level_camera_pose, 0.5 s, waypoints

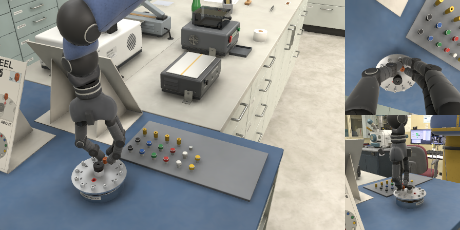R -174 583 712, 10 100 0, 100 -10 1, 2, tips 0 -12 177, 15 9 177, -15 15 179. Base. Camera 659, 0 55 84, 100 0 0
R457646428510600500600490501002t500500500i500500500m500500500 B500500500

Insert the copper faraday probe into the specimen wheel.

R457646428510600500600490501015t500493500i500508501m500504500
